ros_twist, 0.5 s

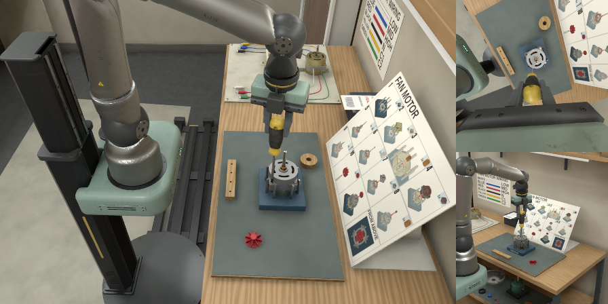R 411 -75 257, 2 2 -100, 95 -30 1, 31. Base. Camera 342 -717 802, -5 72 -69, 100 5 -2

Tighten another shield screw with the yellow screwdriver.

twist: {linear: {x: 0.005, y: -0.006, z: 0.001}, angular: {x: -0.02, y: -0.01, z: -2.19}}
gripper: {position: 0.022}
cmd_vel: {linear: {x: 0.000, y: 0.000}, angular: {z: 0.000}}
